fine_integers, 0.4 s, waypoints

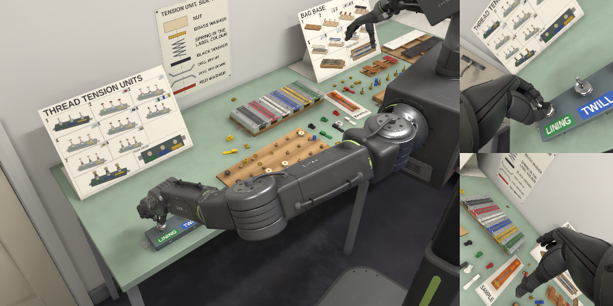R 442 -358 291, 0 0 -100, 100 0 0, 81, tips 13 -10 103, 18 89 104, 3 90 105, -11 90 102, -24 88 86. L 515 505 71, 0 0 -100, -100 5 0, 12, tips 13 -26 105, 20 -52 106, 6 -50 105, -9 -35 51, -18 -34 46. Base. Camera -157 873 933, 54 -53 -65, -72 -69 -4
44167,-35771,29115,-22196,-22197,4,8060,1255,-1037,10329,1775,8900,10427,331,8963,10528,-1054,8991,10218,-2367,8785,8576,51545,50547,7082,-21670,22738,-33,1230,1261,-2619,10457,1971,-5194,10556,555,-5024,10520,-877,-3483,5068,-1826,-3383,4646,0,0,0

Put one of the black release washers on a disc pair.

44149,-35815,29109,-22201,-22202,-10,8060,1252,-1034,10329,1776,8898,10428,330,8961,10529,-1056,8989,10218,-2368,8783,8577,51537,50519,6256,-21639,22756,-21,0,1390,-3127,10328,1952,-4905,10465,532,-4964,10497,-842,-3449,5082,-1797,-3381,4650,-33,-14,-3
